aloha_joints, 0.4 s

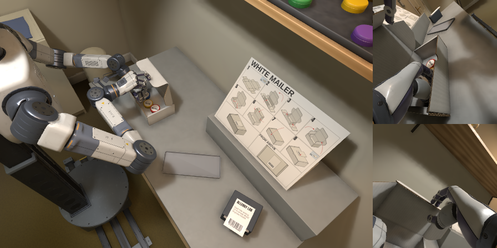R joints 43 28 -88 128 -46 -98 82, 483 -46 216, 79 -4 -61, 61 -3 79, 30, tips 15 24 124, 24 69 126, 6 69 125, -10 41 62, -21 39 57. L joints 24 31 -46 101 60 -56 -31, 469 42 19, 5 -13 -99, -33 93 -14, 3, tips 15 -38 124, 24 -56 126, 7 -56 125, -10 -40 66, -21 -39 59. Torso joints 745. Base. Camera 192 -782 997, 33 46 -82, 82 -57 0
[0.425, 0.540, -0.802, 1.765, 1.051, -0.972, -0.542, 0.03, 0.015, -0.038, 0.124, 0.024, -0.056, 0.126, 0.007, -0.056, 0.125, -0.010, -0.040, 0.066, -0.021, -0.039, 0.059, 0.749, 0.492, -1.530, 2.228, -0.803, -1.715, 1.427, 0.31, 0.015, 0.024, 0.124, 0.024, 0.069, 0.126, 0.006, 0.069, 0.125, -0.010, 0.041, 0.062, -0.021, 0.039, 0.057, 0.745, 0.000, 0.000, 0.000]

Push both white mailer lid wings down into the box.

[0.417, 0.536, -0.806, 1.744, 1.055, -0.959, -0.559, 0.11, 0.014, -0.030, 0.126, 0.024, -0.057, 0.125, 0.007, -0.056, 0.125, -0.010, -0.040, 0.067, -0.021, -0.039, 0.059, 0.847, 0.456, -1.365, 2.342, -0.524, -1.801, 1.264, 0.47, 0.015, 0.017, 0.125, 0.024, 0.076, 0.125, 0.006, 0.077, 0.125, -0.010, 0.041, 0.064, -0.021, 0.039, 0.059, 0.744, 0.000, 0.000, 0.000]
